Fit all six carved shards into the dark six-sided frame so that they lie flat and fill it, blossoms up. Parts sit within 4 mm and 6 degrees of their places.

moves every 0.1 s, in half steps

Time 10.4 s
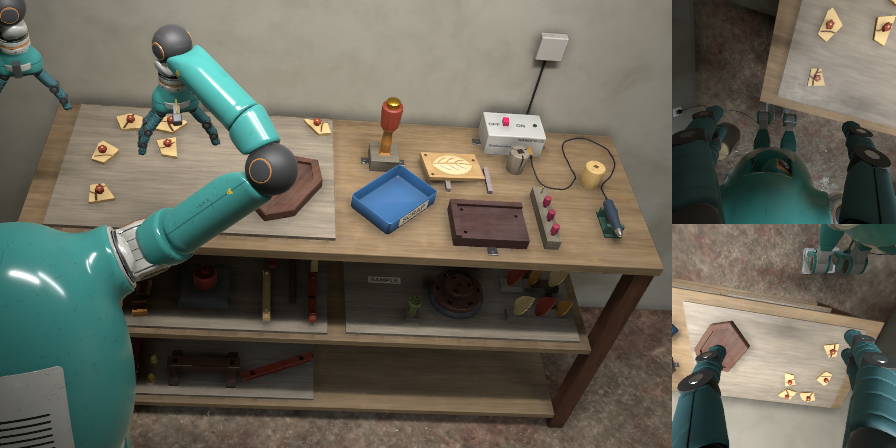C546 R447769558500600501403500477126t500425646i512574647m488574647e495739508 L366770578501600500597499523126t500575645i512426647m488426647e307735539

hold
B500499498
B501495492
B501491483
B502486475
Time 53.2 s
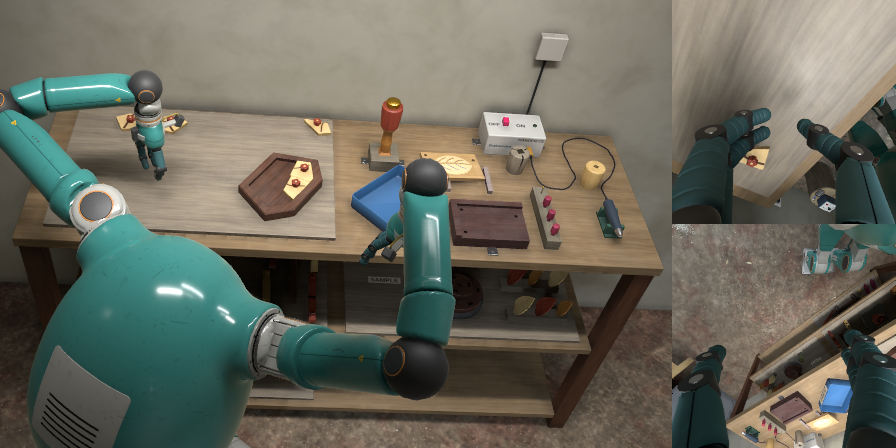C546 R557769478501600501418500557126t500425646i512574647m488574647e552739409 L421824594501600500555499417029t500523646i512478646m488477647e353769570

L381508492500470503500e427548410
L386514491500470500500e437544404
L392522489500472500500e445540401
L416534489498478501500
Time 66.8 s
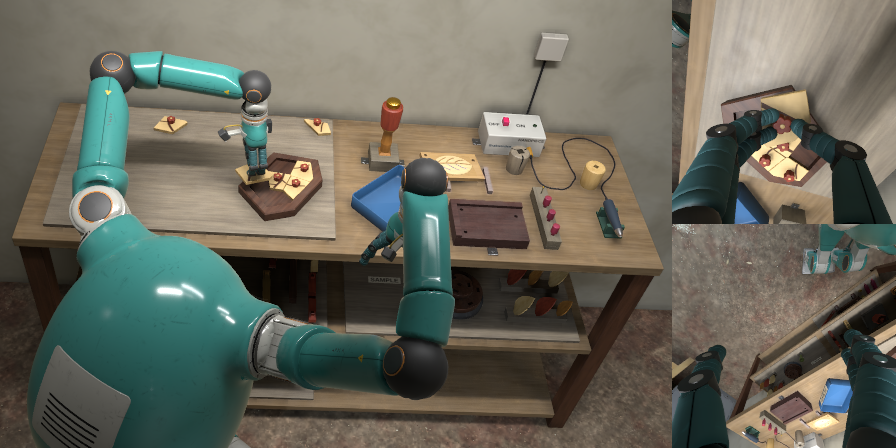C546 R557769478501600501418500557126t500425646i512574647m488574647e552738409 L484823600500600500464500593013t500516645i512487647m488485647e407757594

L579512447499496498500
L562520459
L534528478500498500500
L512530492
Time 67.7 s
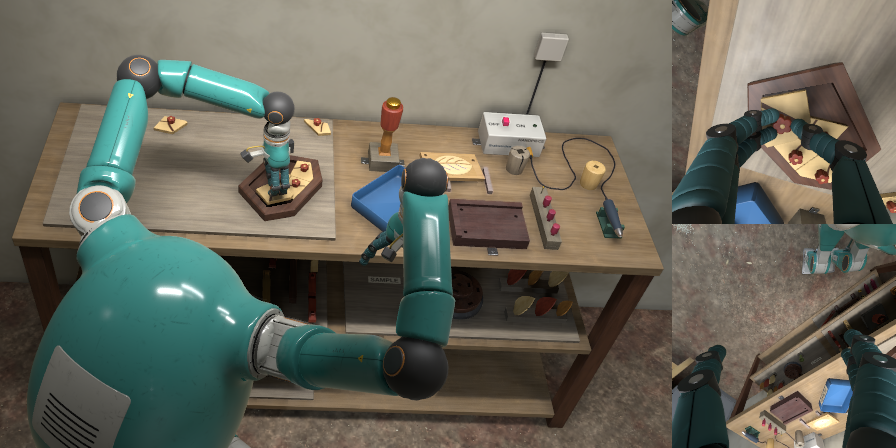C546 R557769478501600501418500557126t500425646i512574647m488574647e552739409 L495830593500600499463501593013t500516645i512487647m488485647e421758594

L500506500498502501500
L500510500
L500510500498502501500
L500510500
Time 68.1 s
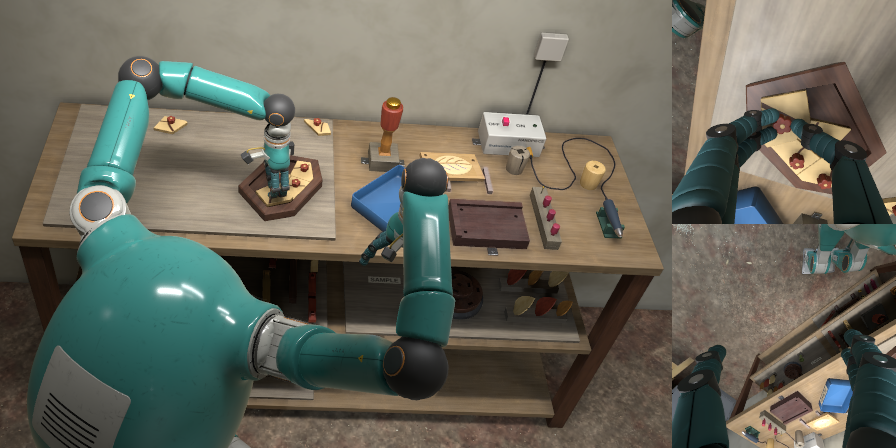C546 R557769478501600501418500557126t500425646i512574647m488574647e552739409 L495832593499600498464502593013t500516645i512487647m488485647e422759594

L500510500
L500508500
L500508500
L500506500
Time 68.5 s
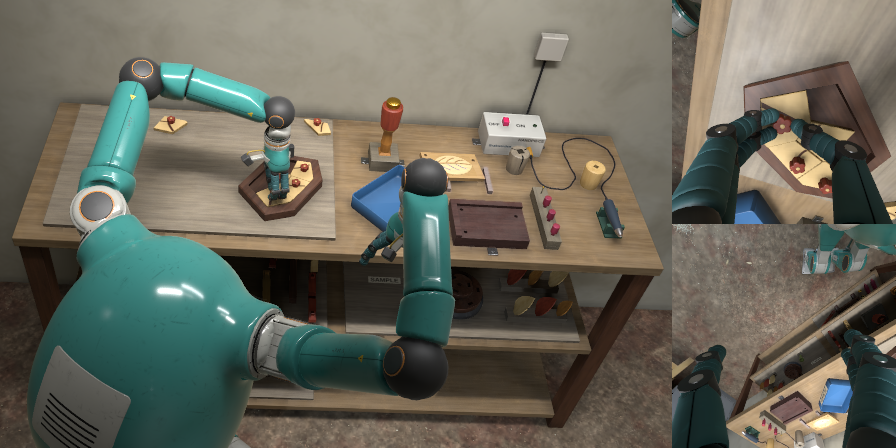C546 R557769478501600501418500557126t500425646i512574647m488574647e552739409 L495834593499600498464502593013t500516645i512487647m488485647e422760595

L500506500
Lt500498499i500502499m500502499
L500500500t500501500i500500501m500500501
Lt500502500i500498500m500498500
Lt500503500i500497500m500497500
Lt500504500i500496500m500496500
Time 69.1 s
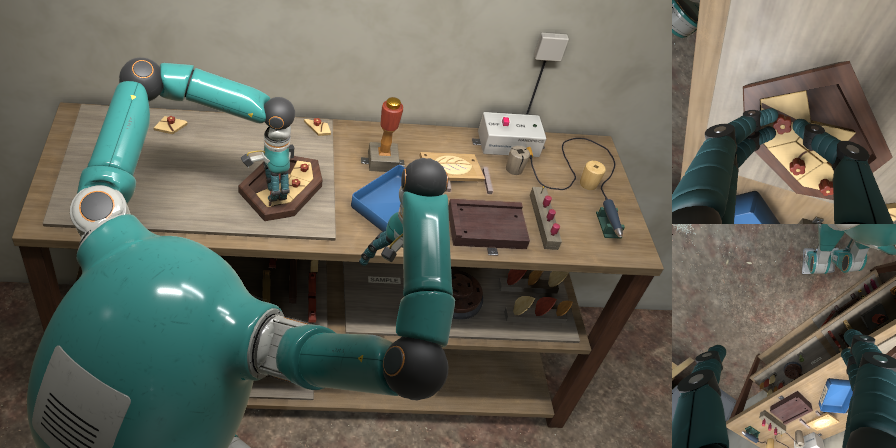C546 R557769478501600501418500557126t500425646i512574647m488574647e552739409 L495834593499600498464501593018t500519645i512485647m488483647e422760595

Lt500506500i500492500m500494500
Lt500504500
hold
hold
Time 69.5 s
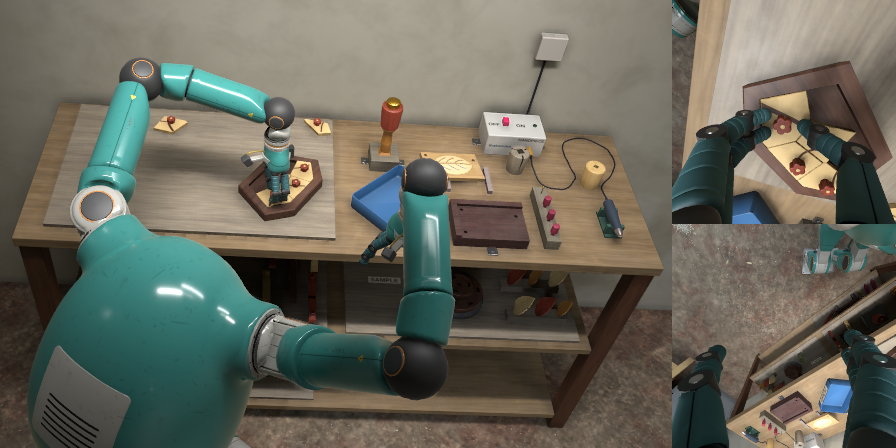C546 R557769478501600501418500557126t500425646i512574647m488574647e552739409 L495834593499600498464501593029t500523645i512478647m488478647e422760595

hold
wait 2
L500482500
L499460498
L500436494502500499500
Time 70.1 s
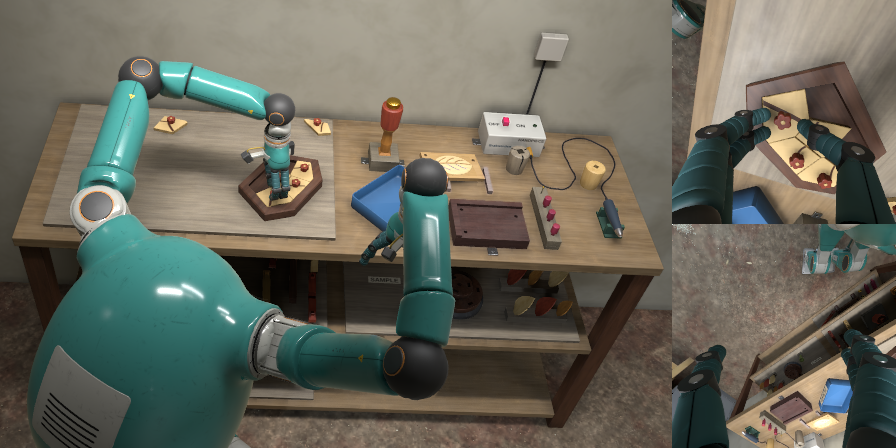C546 R557769478501600501418500557126t500425646i512574647m488574647e552739409 L495830593500600498464502593029t500523645i512478647m488478647e421759594

L500424484
L501436465503500500500
L501460446503500500500e502468485
L501484446
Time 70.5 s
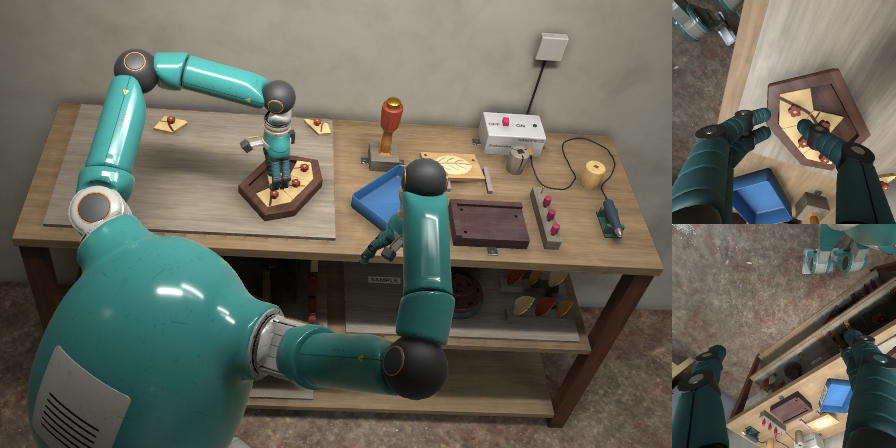C546 R557769478501600501418500557126t500425646i512574647m488574647e552739409 L495817586500600500464500593029t500523645i512478647m488478647e421752591

L500496460
L501500480
hold
hold
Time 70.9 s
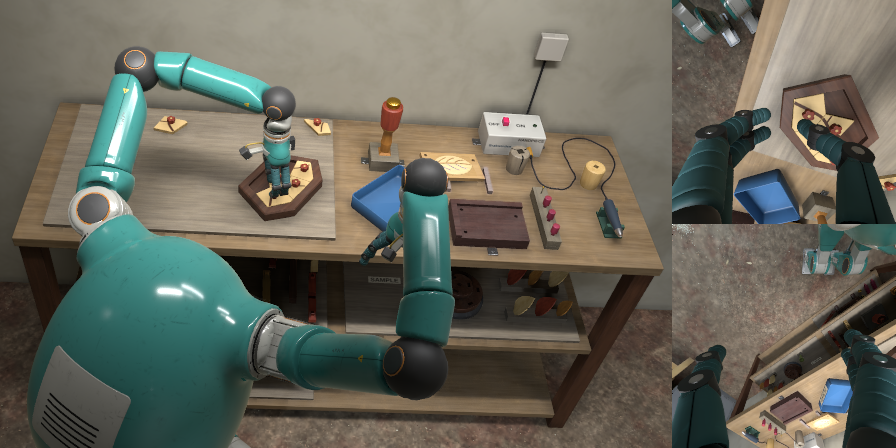C546 R557769478501600501418500557126t500425646i512574647m488574647e552739409 L495816580500600500464500593029t500523645i512478647m488478647e421751591

hold
B504499496
B514495485
L501502502 B528490470
B541485456
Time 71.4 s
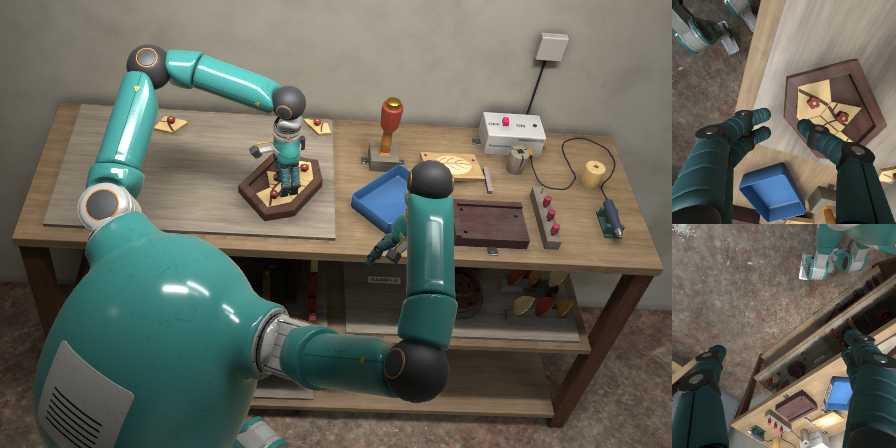C546 R561769476501600501421500561126t500425646i512574647m488574647e554739408 L504816581501600500468500595029t500523645i512478647m488478647e432751595

B550481448
B552480445
B549481448
B541484456
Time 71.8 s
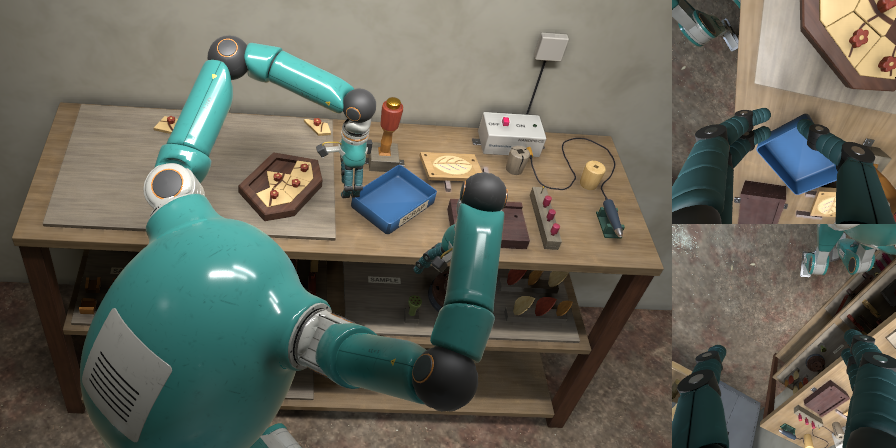C546 R582769471501600501431500573126t500425646i512574647m488574647e563739404 L542817584500600500483500599029t500523645i512478647m488478647e472751608

B528489469
B513495485
hold
hold
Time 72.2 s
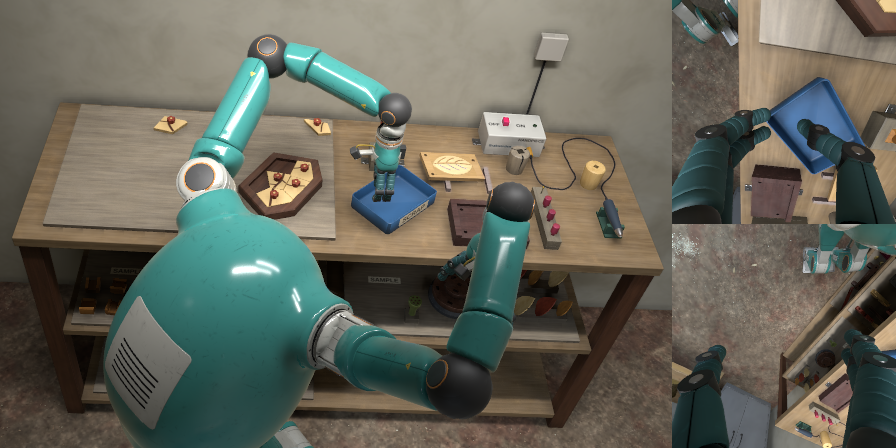C546 R589769468501600501436500577126t500425646i512574647m488574647e566739402 L556817582500600500489500599029t500523645i512478647m488478647e487751611

hold
hold
hold
hold
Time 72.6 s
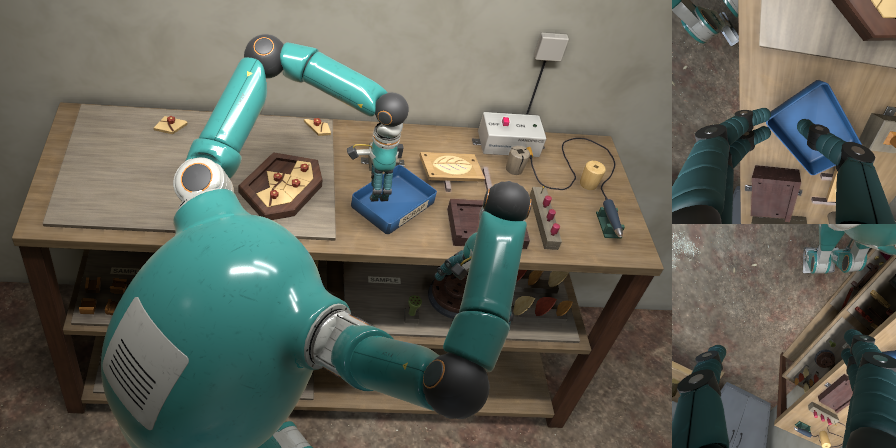C546 R588769468501600501435500576126t500425646i512574647m488574647e566739402 L555817582500600500489500599029t500523645i512478647m488478647e486751611

hold
L495506515500492500500t500504500i500496500m500496500
L488512532500484500500
L477512555500474500500i500497500
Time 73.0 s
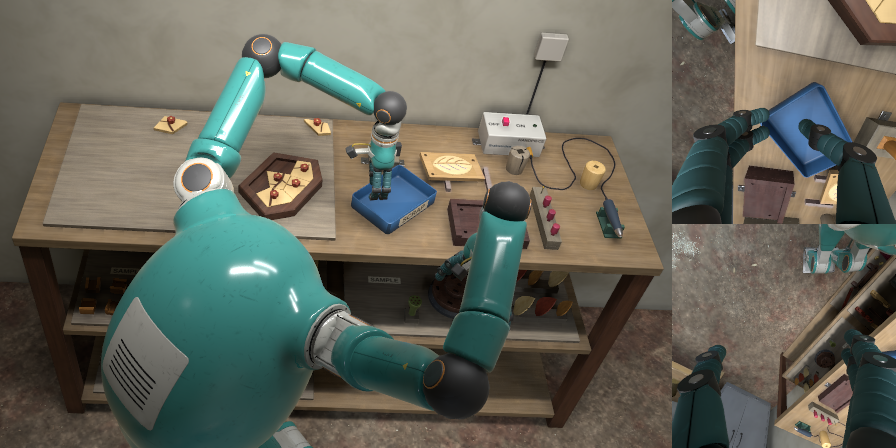C546 R588769468501600501436500576126t500425646i512574647m488574647e566739402 L554818586500600500483500599034t500526645i512475647m488475647e484752612

L468512573500464500500
L463512591500456500500
L461512601500452500500
L456510605500448500500
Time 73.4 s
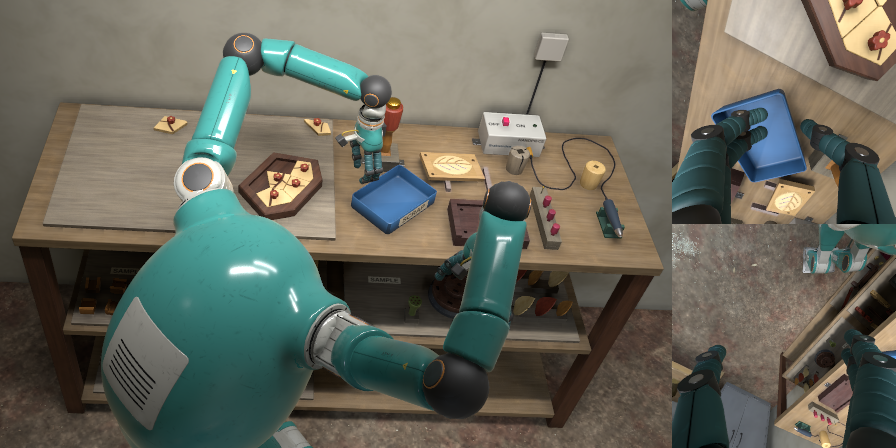C546 R588769468501600501436500576126t500425646i512574647m488574647e566739402 L546820604500600500454500589036t500527645i512474647m488474647e473755617

L455510606500448500500e447512512
L458508606500448500500e454510508
L459508605500448500500e463510506
L458510606501448502500
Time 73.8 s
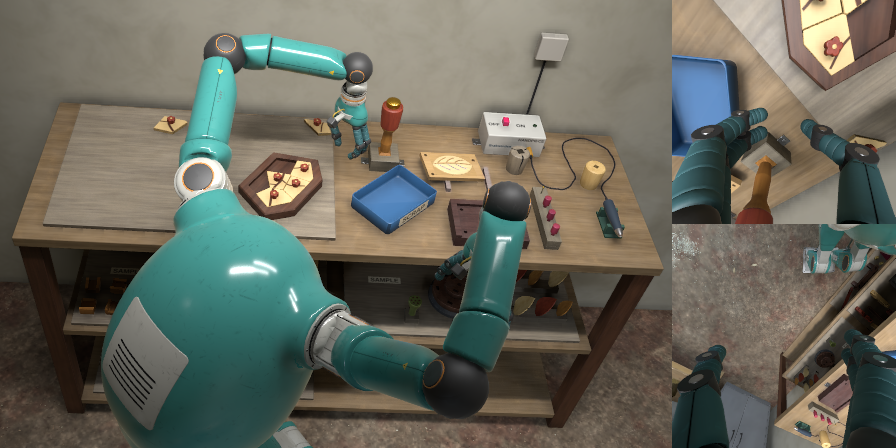C546 R588769468501600501436500576126t500425646i512574647m488574647e566739402 L537822627500600499424501565036t500527645i512474647m488474647e463758619

L458508606501448502500
L456510605502448499500
L458510604502450499500
L459510602500452500500
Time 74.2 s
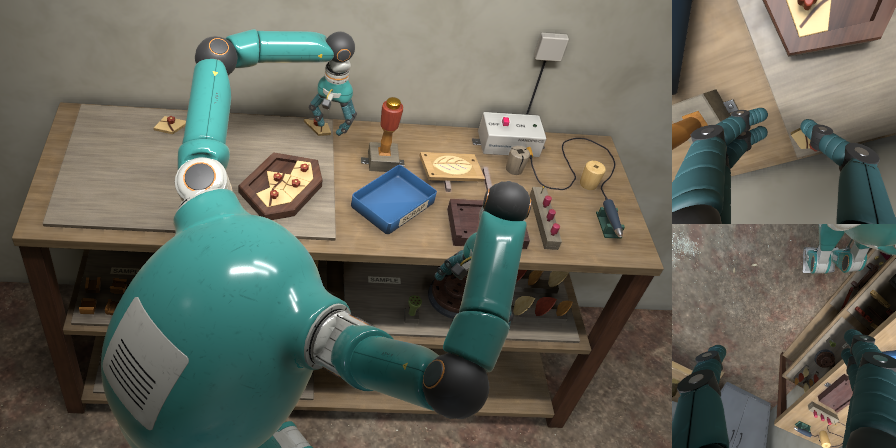C546 R588769468501600501435500576126t500425646i512574647m488574647e566739402 L527824650501600499405501531036t500527645i512474647m488474647e459761621

L462512597500454500500
L469518580501460502500
L476520561503470500500e517508504
L486526533503484500500
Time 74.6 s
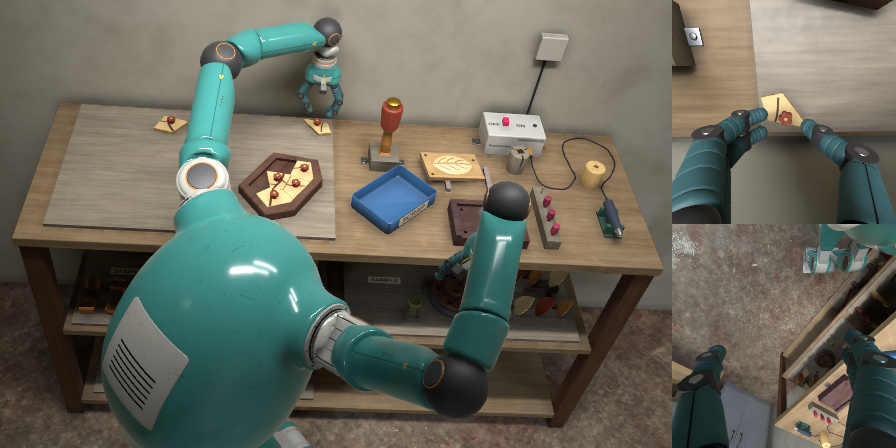C546 R588769468501600501436500576126t500425646i512574647m488574647e566739402 L520828668500600499400500502036t500527645i512474647m488474647e462765622

L496526511
L500520500
L500506500500500500500
L500500500
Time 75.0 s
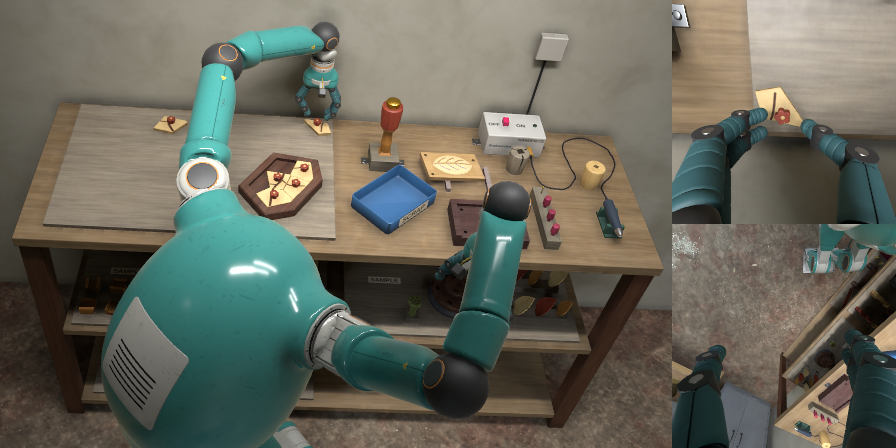C546 R588769468501600501436500576126t500425646i512574647m488574647e566739402 L519832669500600500400500499036t500527645i512474647m488474647e462766622

hold
L500502500
L498512501
L498524501t500496501i500505500m500505500
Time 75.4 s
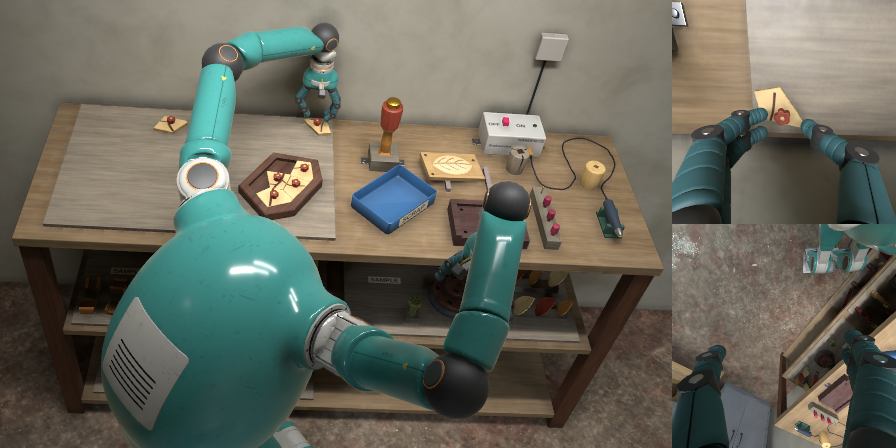C546 R588769468501600501436500576126t500425646i512574647m488574647e566739402 L519833669500600500400500499036t500527645i512474647m488474647e462766622

L498528501499498498500i500506500m500506500
L500526500t500495500
L500514500t500494500i500506500m500506500
Lt500494500i500506500m500506500
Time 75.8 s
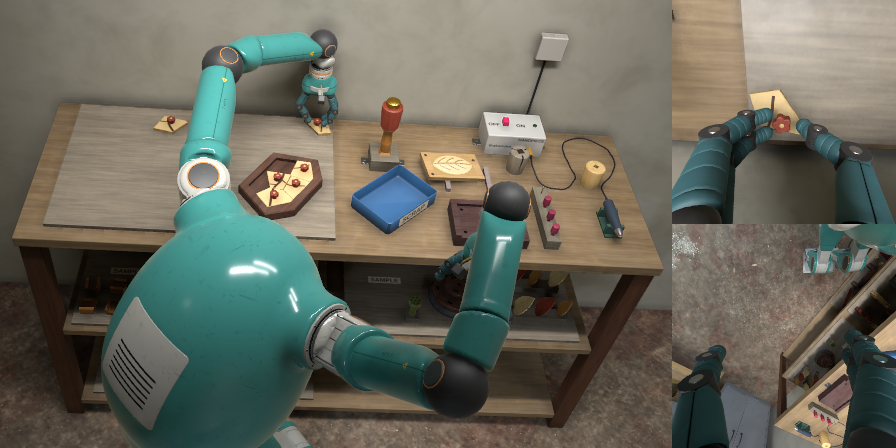C546 R588769468501600501436500576126t500425646i512574647m488574647e566739402 L519838669501600499400501498023t500521646i512481647m488481647e462768623

L500500500t500494500i500506500m500506500
Lt500494500i500506500m500506500
Lt500494500i500506500m500506500
Lt500499500i500506500m500501500
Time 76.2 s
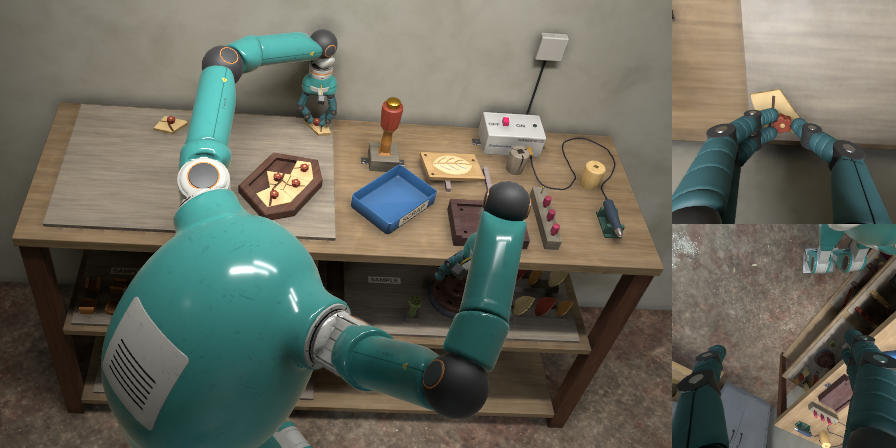C546 R588769468501600501436500576126t500425646i512574647m488574647e566739402 L519838669501600499400501498014t500517647i512486648m488485648e462768623

Lt500496498i500503498m500503498
Lt500494497i500503498m500505498
L500498500t500495497i500501498m500504498
L500484500t500496498i500502499m500503499
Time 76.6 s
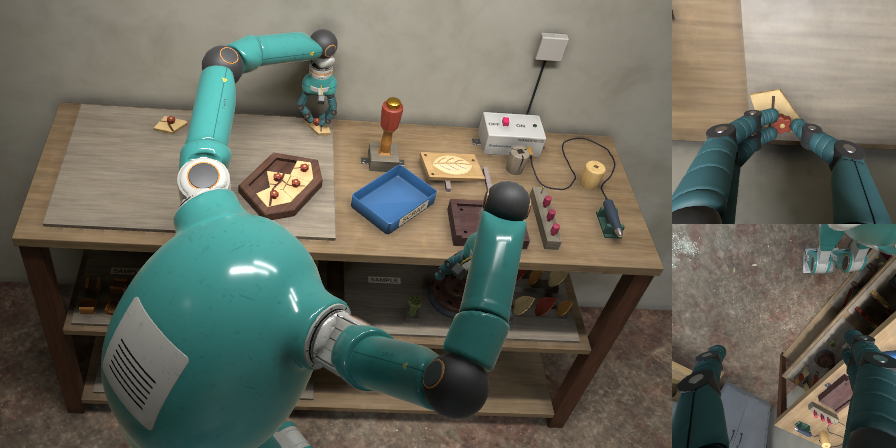C546 R588769468501600501436500576126t500425646i512574647m488574647e566739402 L519837669501600499400501498013t500516645i512486647m488485647e462768623

L500464497500502500500
L492446485500508500500
L481438466500518500500
L467450438500534500500
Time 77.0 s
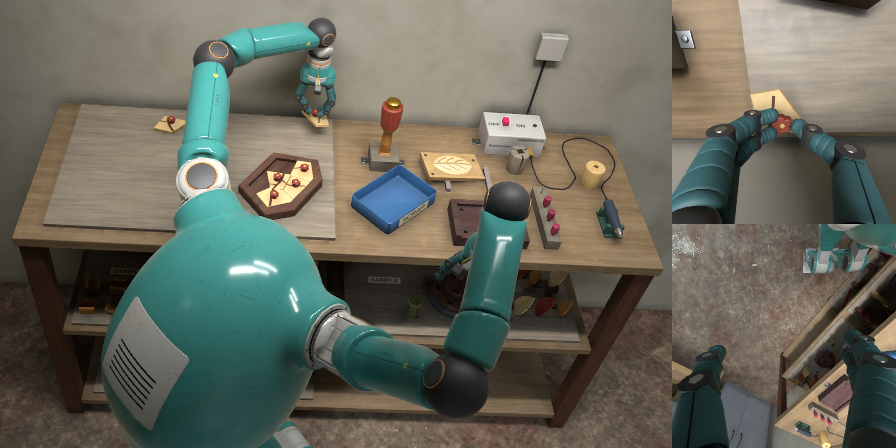C546 R588769468501600501436500576126t500425646i512574647m488574647e566739402 L517826664501600499400501508013t500516645i512486647m488485647e457764622

L455466415500548500500
L450482403500554500500t500496499i500503499m500504499
L447490400501554502500t500495499
L446496399500556503500i500504499
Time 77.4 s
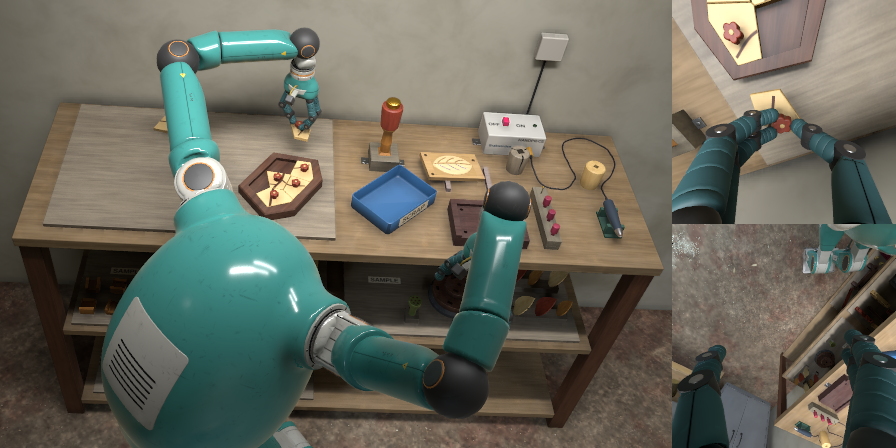C546 R588769468501600501436500576126t500425646i512574647m488574647e566739402 L506822643501600501411500546013t500516646i512486647m488485647e438763618

L446498399498556501500
L447500400497556500500m500505498
L447502400498556501500
L448506402498554501500
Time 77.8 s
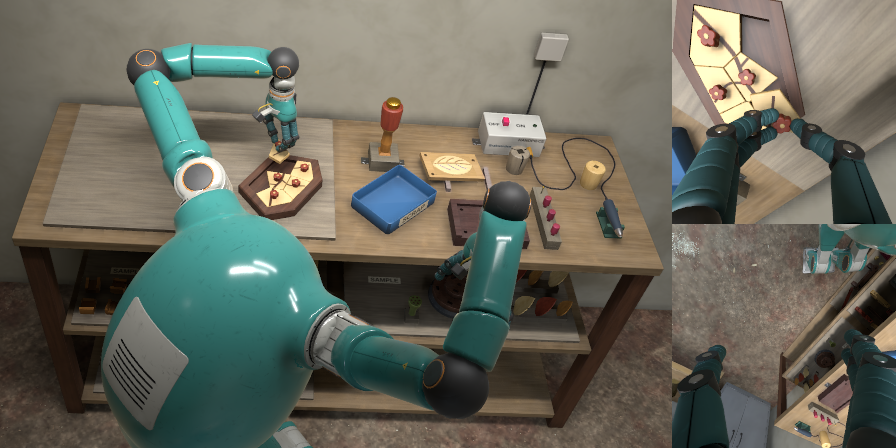C546 R588769468501600501436500576126t500425646i512574647m488574647e566739402 L494822622500600501437499578013t500516646i512486647m488486647e422767613

L454510408498550501500
L461516425497542503500e463522482
L470524444497532503500
L485528468497518500500
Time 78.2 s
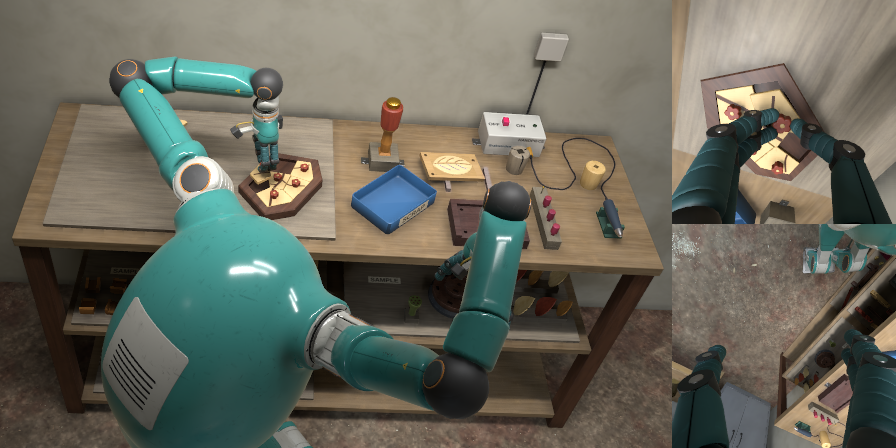C546 R588769468501600501436500576126t500425646i512574647m488574647e566739402 L487826607500600500462500592013t500516646i512486647m488486647e413772608

L495530488
L500520500
hold
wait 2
L500502500
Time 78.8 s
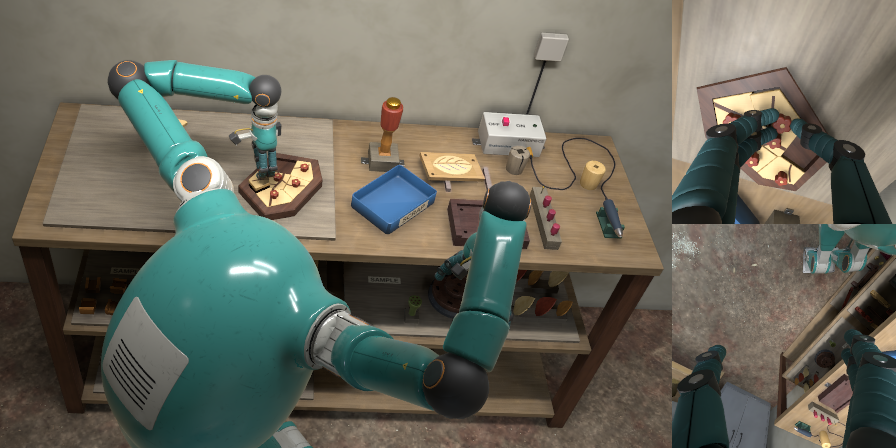C546 R588769468501600501436500576126t500425646i512574647m488574647e566739402 L487830607500600500462500593013t500516646i512486647m488486647e412772608

L500506500497500500500
L502510499
L502510499
L500508500
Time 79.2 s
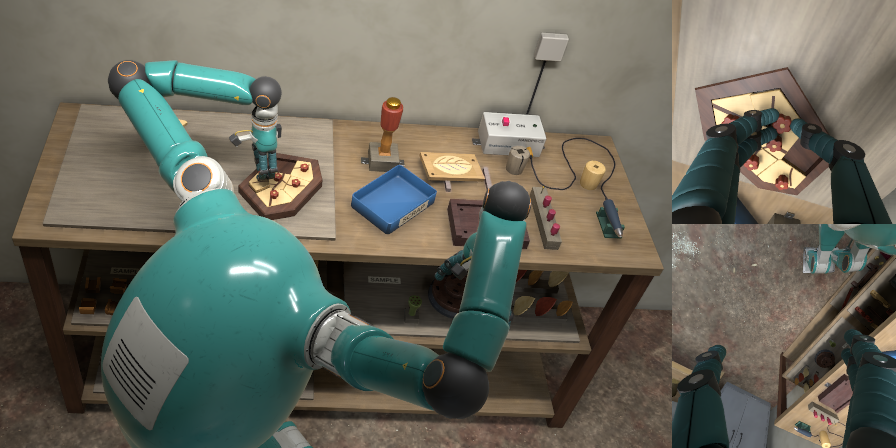C546 R588769468501600501436500576126t500425646i512574647m488574647e566739402 L487831607500600498462502593013t500516646i512486647m488486647e412772608

L500508500
L500510500
L500510500
L500506500
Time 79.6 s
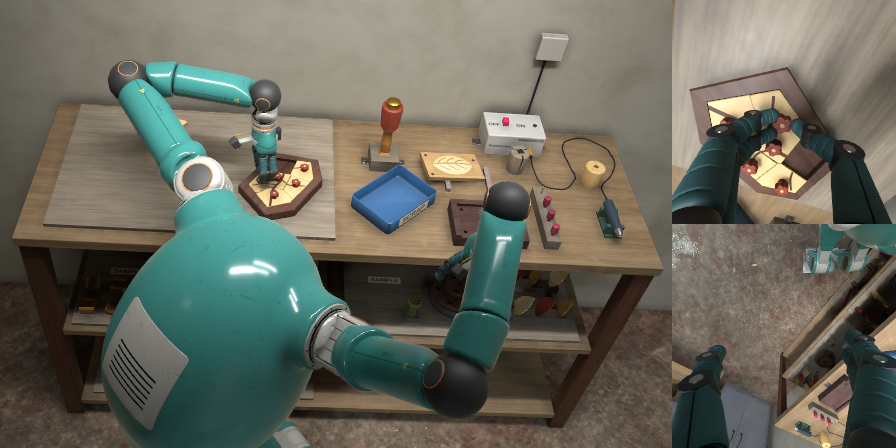C546 R588769468501600501436500576126t500425646i512574647m488574647e566739402 L487833607500600498462501593013t500516646i512486647m488486647e412772608

L500504500
Lt500498499i500502499m500502499
Lt500501500i500500501m500500501
Lt500502500i500498500m500498500
Lt500503500i500497500m500497500
Lt500504500i500496500m500496500
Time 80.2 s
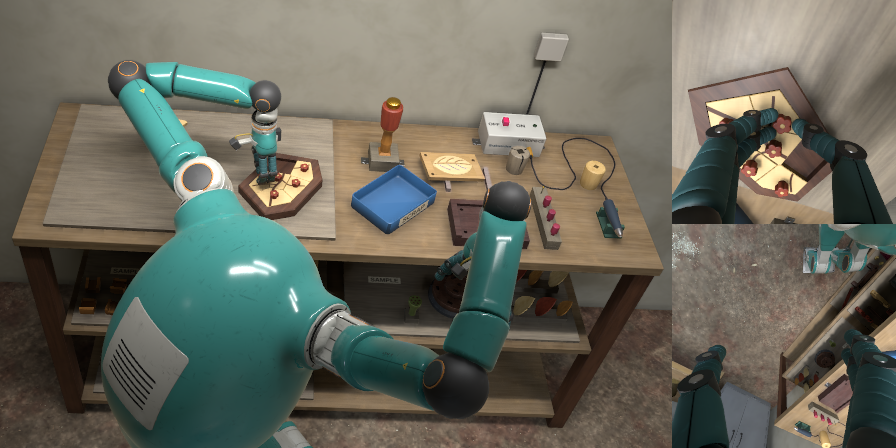C546 R588769468501600501436500576126t500425646i512574647m488574647e566739402 L487834607500600498462501593017t500518646i512485647m488484647e412772608

Lt500506500i500492500m500493500
hold
hold
hold
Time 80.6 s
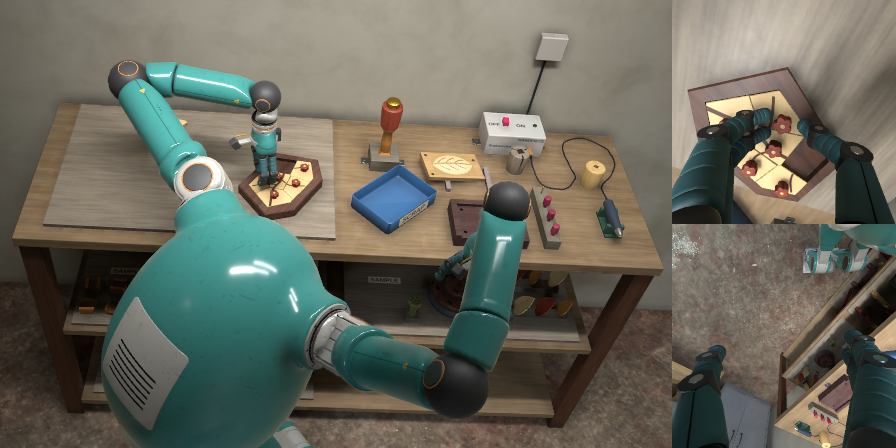C546 R588769468501600501436500576126t500425646i512574647m488574647e566739402 L487834607500600498462501593029t500524646i512478647m488477647e412772608

hold
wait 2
L500482500
L497466503m500501500
L479458518500494500500
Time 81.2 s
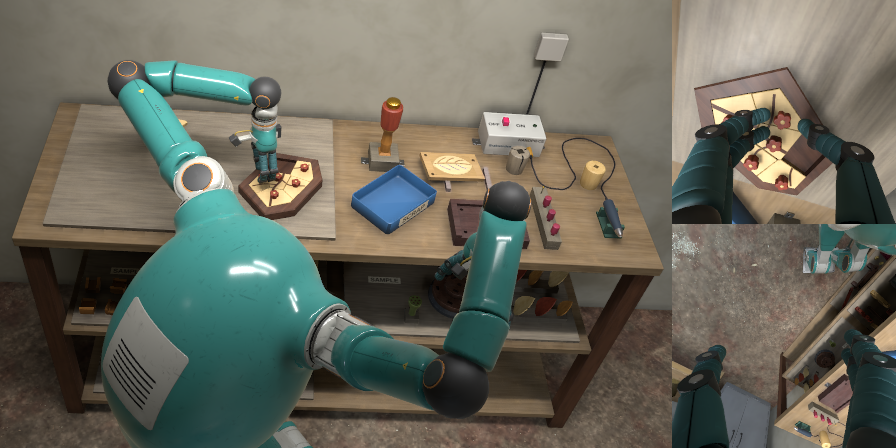C546 R588769468501600501436500576126t500425646i512574647m488574647e566739402 L487830607500600498462501593030t500524646i512477647m488477647e412772608

L455460537500488500500
L434470555500484500500
L421482567500482500500
L414490572501480502500
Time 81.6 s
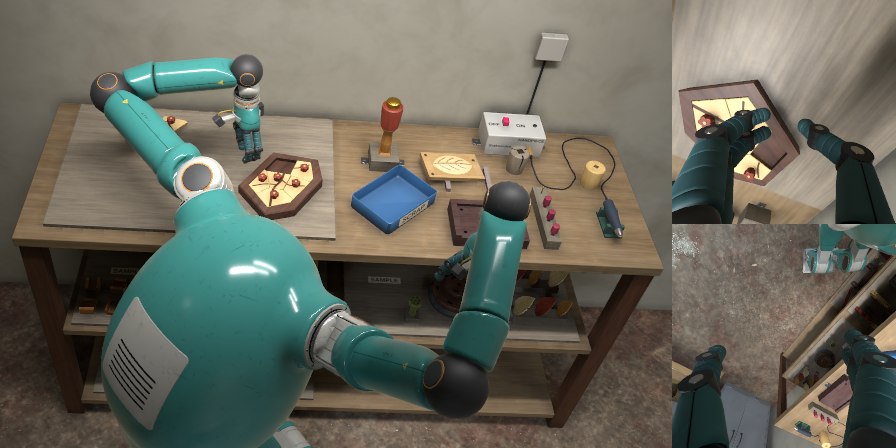C546 R588769468501600501436500576126t500425646i512574647m488574647e566739402 L474824618501600498452502588030t500524646i512477647m488478647e402777600

L412496572501478502500
L412498572501478502500
L413500574501478502500e477492467
L416502574501480502500e485480473
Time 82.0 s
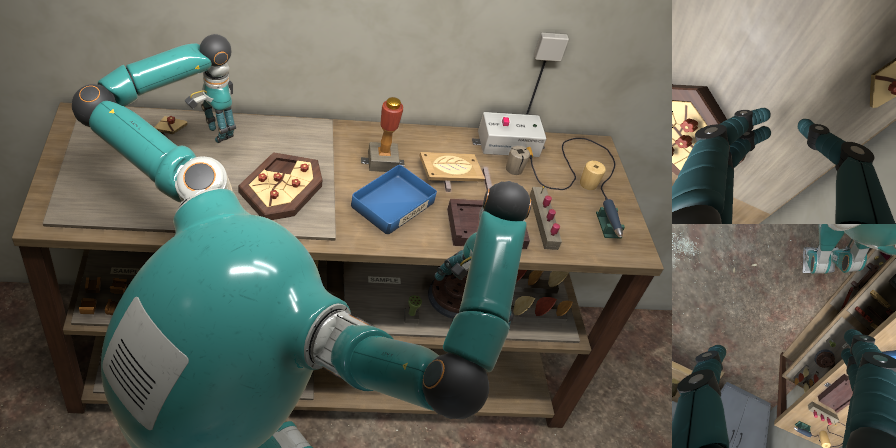C546 R588769468501600501436500576126t500425646i512574647m488574647e566739402 L455823634500600499439501579030t500524646i512477647m488478647e395778592

L416502574501480502500e490486482
L413504574503478500500e494496490
L414510572503478500500e499500498
L417518570501480502500e505502509
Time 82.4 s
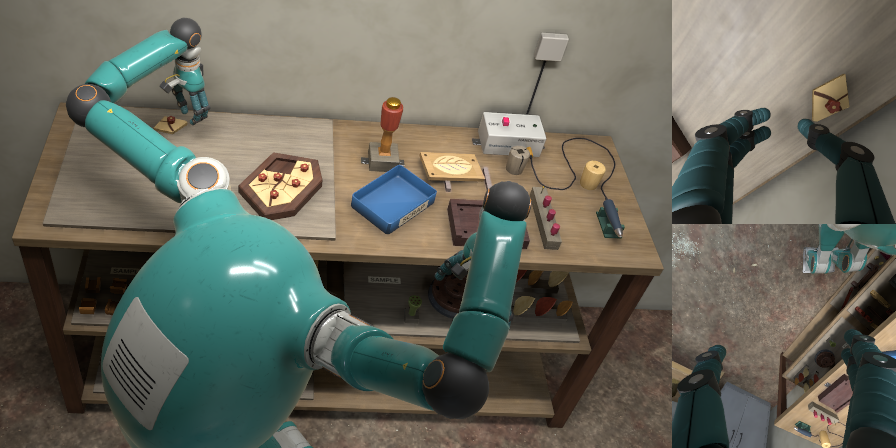C546 R588769468501600501436500576126t500425646i512574647m488574647e566739402 L436824650501600499427501568030t500524646i512477647m488478647e394776589

L426524565501482502500
L446538547501486502500
L467548529501492502500
L485546513
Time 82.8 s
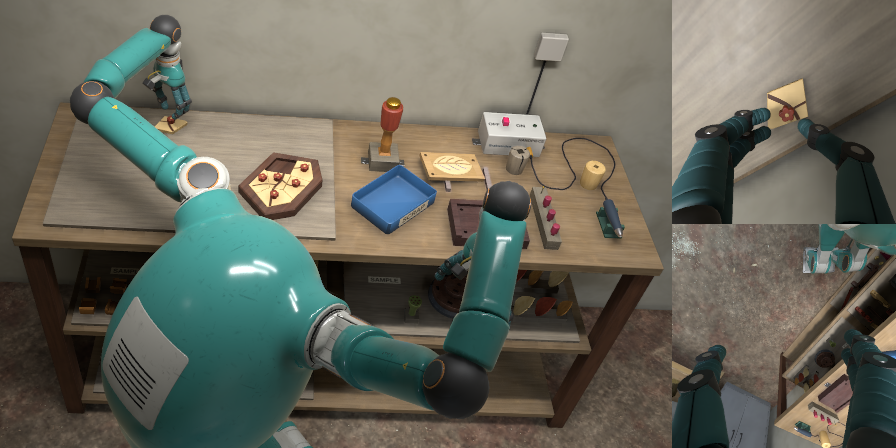C546 R588769468501600501436500576126t500425646i512574647m488574647e566739402 L423832660500600499420501560030t500524646i512477647m488478647e395776591

L495534504
L502518499
L502506499
hold
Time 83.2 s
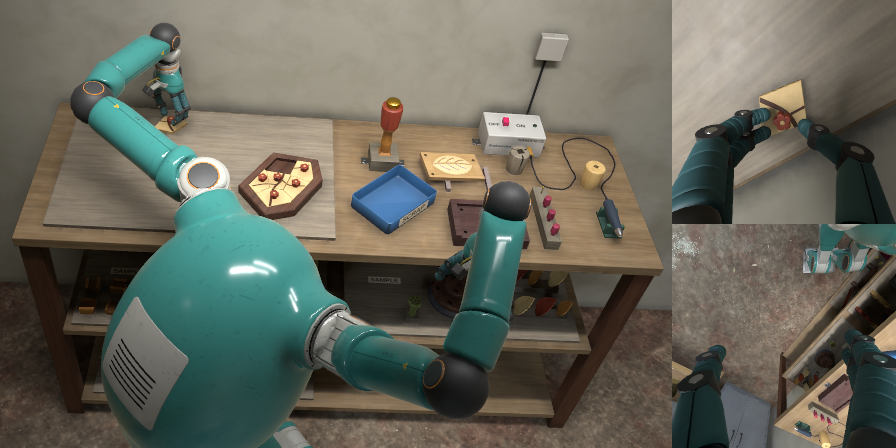C546 R588769468501600501436500576126t500425646i512574647m488574647e566739402 L423836660500600500420500560030t500524646i512477647m488478647e395776591

L500500500
Lt500495500i500505500m500505500
L499506498t500494500i500506500m500506500
L497510497t500494500i500506500m500506500e496508495
Lt500494499i500506499m500506499
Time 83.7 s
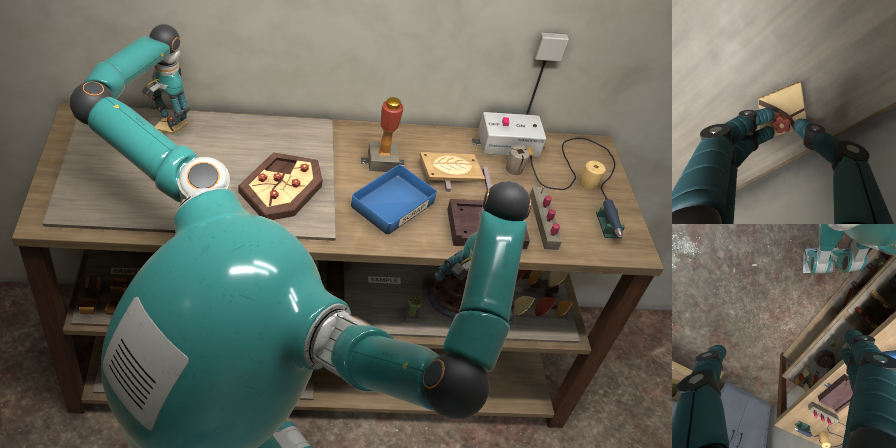C546 R588769468501600501436500576126t500425646i512574647m488574647e566739402 L422838660500600500420500560020t500519646i512482647m488483647e395776591

L500502500t500494500i500506500m500506500
Lt500497500i500506500m500506500
Lt500500499i500505500m500501500
Lt500496498i500502499m500503498
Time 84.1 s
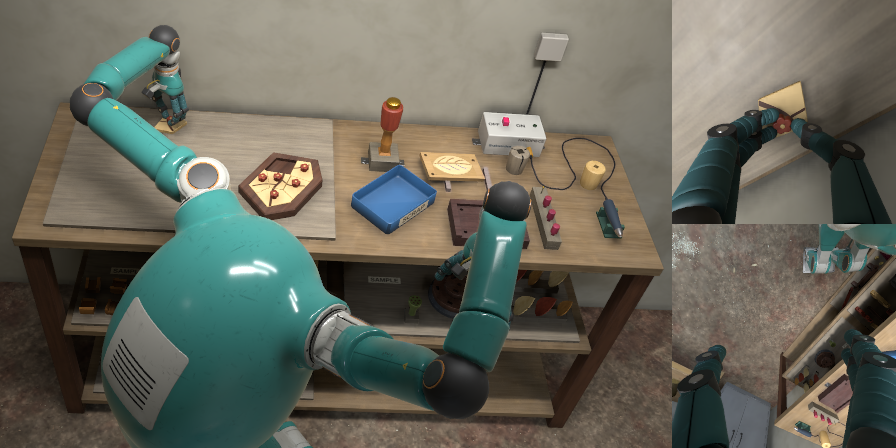C546 R588769468501600501436500576126t500425646i512574647m488574647e566739402 L422838660500600500420500560014t500517646i512487647m488485648e395777591

Lt500493497i500502498m500505497
Lt500493498i500501499m500504498
hold
L500496500t500495499
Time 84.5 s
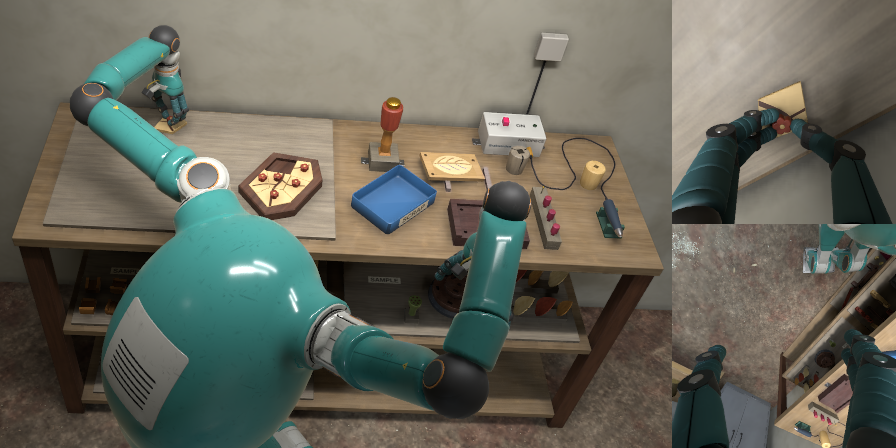C546 R588769468501600501436500576126t500425646i512574647m488574647e566739402 L422838660500600500420500560013t500516645i512486647m488485647e395777591

L500482500t500496499
L503464497500502500500i500503499
L516450491500518500500
L531446484500536500500e500498500
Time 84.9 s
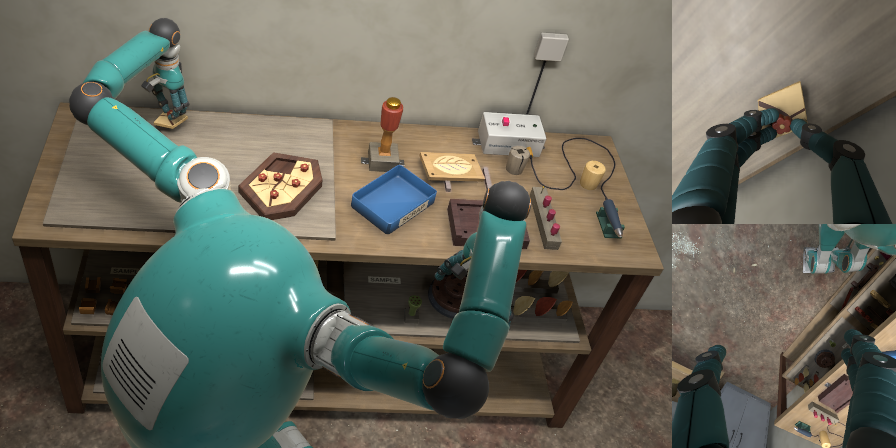C546 R588769468501600501436500576126t500425646i512574647m488574647e566739402 L424831659500600500423500564013t500516646i512486647m488485647e395776591

L543456476500552500500e500500500
L552472471500562500500e500502500
L557484468500566500500e503502503
L559488470500566500500e506504510
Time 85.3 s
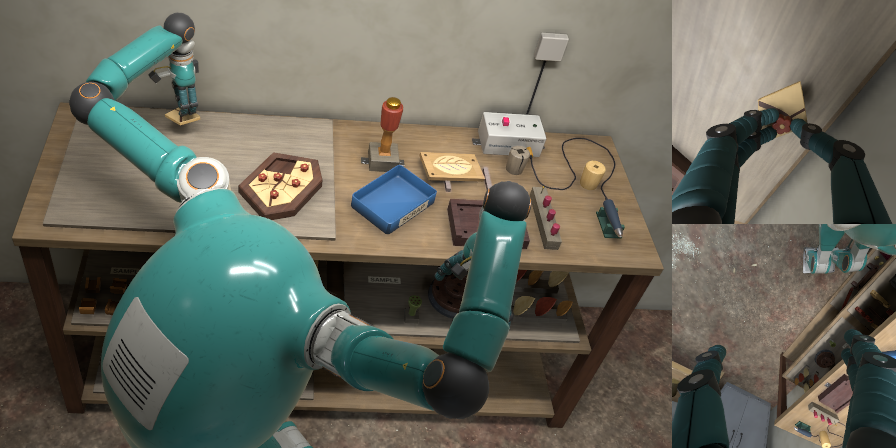C546 R588769468501600501436500576126t500425646i512574647m488574647e566739402 L434824654500600500458500591013t500516646i512486647m488485647e395776591

L557492468498566501500t500495498m500505499
L559496470499568498500
L557498468499566498500
L556496470500566500500e510504515
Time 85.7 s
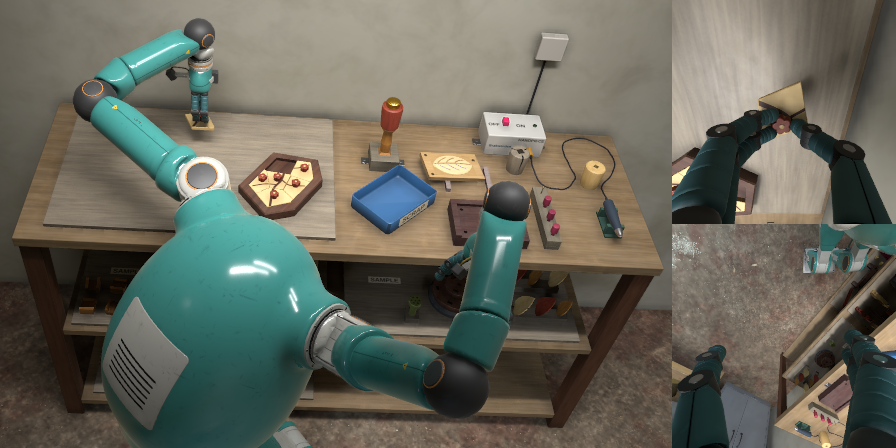C546 R588769468501600501436500576126t500425646i512574647m488574647e566739402 L447823647500600500506500600013t500516646i512486647m488485647e397775593

L556496470500566500500
L559498470499566498500
L557500468499566498500
L557500468499568498500
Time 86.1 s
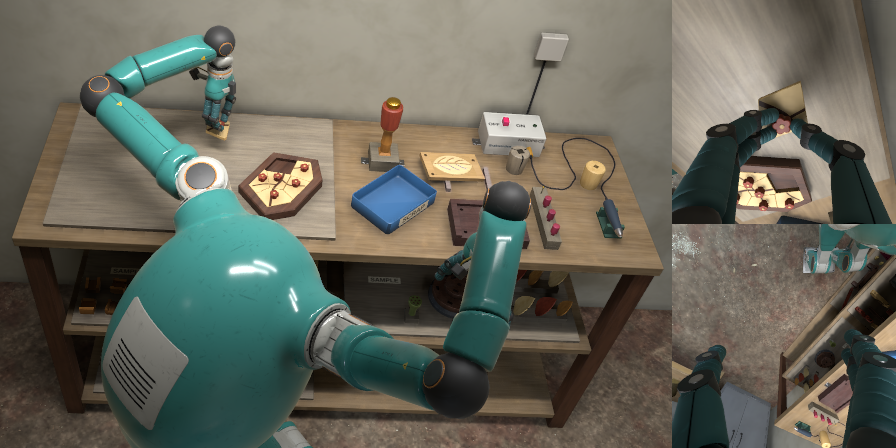C546 R588769468501600501436500576126t500425646i512574647m488574647e566739402 L459822640500600500553500585013t500516646i512486647m488485647e400775597

L556500470500568500500e524498524
L556500470500566500500
L557500471499566498500
L557500468499566498500
